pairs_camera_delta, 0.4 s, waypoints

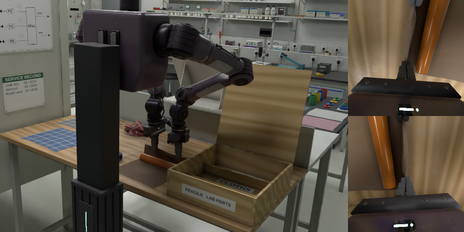R 21 179 1678, 0 94 33, 58 -27 77, 2. L -90 152 1759, 0 94 33, -58 27 -77, 2. Base. Camera 1544, 4 -96 -28

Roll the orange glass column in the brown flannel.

R: position x=-13 y=-8 z=-22 rotation rx=+6.1 ry=+1.7 rz=-4.3 grip=-2 | L: position x=-14 y=-8 z=-22 rotation rx=+6.1 ry=+1.5 rz=-3.9 grip=-2 | base forward=+0 left=+0 turn_left=+0.0
